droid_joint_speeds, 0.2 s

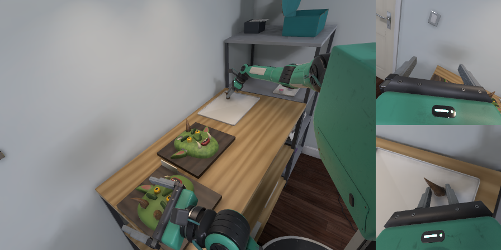R joints -6 65 25 36 96 -62 110, 373 -938 36, 60 -1 -80, -2 -100 0, 37. L joints 8 10 -24 132 -6 -51 -150, 576 93 284, 95 -30 -7, -27 -93 23, 110. Torso joints 705. Base. Camera 374 339 688, 20 -80 -57, -98 -16 -13

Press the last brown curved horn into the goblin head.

[0.00, 0.00, 0.00, 0.00, 0.00, 0.00, 0.00, 1.00, 0.00, 0.00, 0.00, 0.00, 0.00, 0.00, 0.00, 0.00, 0.000, 0.000, 0.000, 0.00]
